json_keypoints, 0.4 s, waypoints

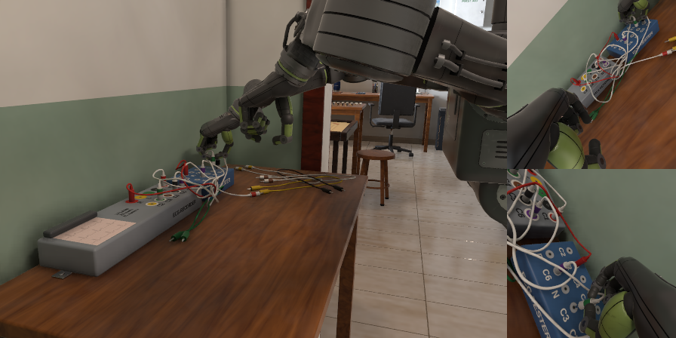R 681 -173 83, 19 -9 -98, 85 52 11, 2, tips 17 33 107, 19 55 111, 6 45 63, -10 43 55, -22 42 50. L 425 153 194, 0 0 -100, -97 25 0, 14, tips 17 -27 107, 17 -67 107, 6 -44 74, -10 -40 66, -21 -39 60. Base. Camera 202 892 333, 31 -92 -23, -95 -32 1
{"right": {"points": [657.8, -162.1, 200.1, 671.6, -179.1, 81.7, 689.9, -167.8, 84.2], "thumb": [17.3, 33.5, 107.1], "index": [19.3, 54.8, 110.6], "middle": [6.3, 45.3, 62.5], "ring": [-10.0, 43.2, 55.3], "little": [-22.1, 41.8, 50.3]}, "left": {"points": [424.9, 152.9, 313.7, 408.5, 157.3, 193.8, 441.1, 148.8, 193.7], "thumb": [17.3, -26.7, 106.8], "index": [17.3, -66.7, 107.5], "middle": [5.9, -43.9, 74.3], "ring": [-10.0, -39.9, 66.1], "little": [-21.3, -38.9, 59.6]}, "base": [0.0, 0.0, 0.000]}

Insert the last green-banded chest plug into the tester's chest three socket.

{"right": {"points": [657.7, -161.7, 190.6, 672.9, -178.7, 72.4, 689.8, -168.3, 74.8], "thumb": [18.4, 45.4, 100.2], "index": [21.5, 38.9, 99.6], "middle": [6.3, 45.3, 62.6], "ring": [-10.2, 43.0, 55.5], "little": [-21.8, 41.8, 50.2]}, "left": {"points": [424.7, 152.9, 313.8, 408.4, 157.3, 193.8, 440.8, 148.8, 193.8], "thumb": [17.4, -26.7, 106.9], "index": [17.2, -66.2, 107.4], "middle": [5.8, -43.6, 74.1], "ring": [-10.1, -40.3, 65.4], "little": [-21.1, -38.8, 59.7]}, "base": [0.1, 0.0, 0.000]}
